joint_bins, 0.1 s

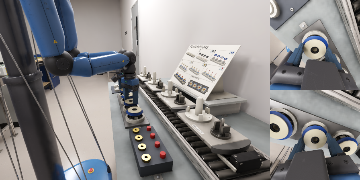R joints -28 0 94 0 -94 -2, 393 -46 24, 1 0 -100, 51 -86 0, 66. L joints -7 -7 101 0 -94 53, 391 175 25, 1 0 -100, 72 -70 0, 66. Torso joints 846. Base. Camera 282 -776 322, 17 93 -31, 98 -19 -3

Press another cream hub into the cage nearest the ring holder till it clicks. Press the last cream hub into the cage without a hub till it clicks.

128 128 126 128 129 128 152 128 128 126 128 129 128 149 128 128 128 128
